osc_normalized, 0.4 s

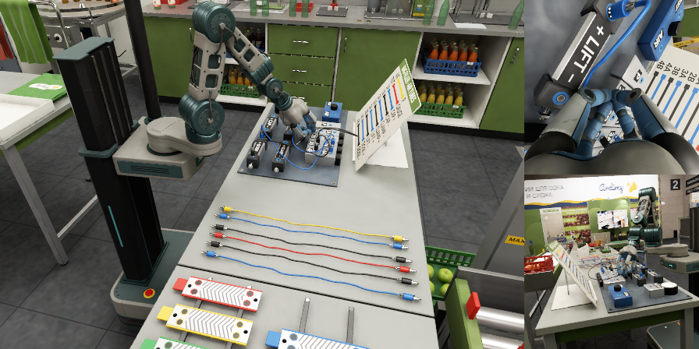R 538 192 910, 53 36 -77, 85 -26 46, 4, tips 0 -10 159, 10 0 160, 0 12 161, -11 0 152. Base. Camera 572 -1043 1584, -14 80 -59, 99 17 -1

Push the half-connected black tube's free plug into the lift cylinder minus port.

[0.001, 0.001, 0.134, -0.010, 0.011, -0.006, 0.68, 0.000, -0.132, 0.018, 0.157, 0.000, 0.027, 0.000, 0.156, 0.029, -0.060, 0.000, 0.021, 0.000, 0.000, 0.000]
